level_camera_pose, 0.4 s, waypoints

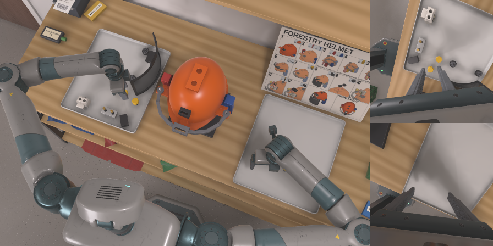R 225 1559 344, 0 100 0, 100 0 -7, 111. L -326 1535 650, 0 100 -1, -11 1 99, 40. Base. Camera 1657, -5 95 32, 100 6 0
R556890336500600500600500493111 L418884413500600499489501599040 B500500500

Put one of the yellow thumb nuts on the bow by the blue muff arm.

L414891421500600500486500599040 B500501500
